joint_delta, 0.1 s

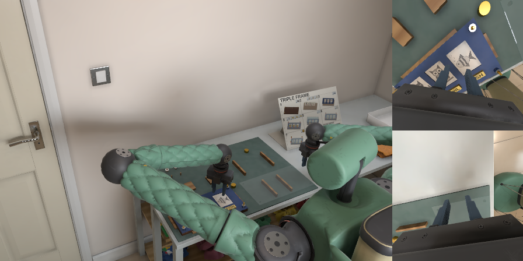R joints 93 79 -97 129 -93 85 -39, 568 -410 70, 0 0 -100, -100 1 0, 36. L joints 110 38 -116 125 95 -71 31, 603 87 79, 0 1 -100, -78 -62 0, 36. Torso joints 499. Base. Camera -443 774 1188, 74 -40 -53, -47 -88 1

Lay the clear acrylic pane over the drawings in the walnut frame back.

R500500500500500500500500 L482440522493497501391500 B500500500
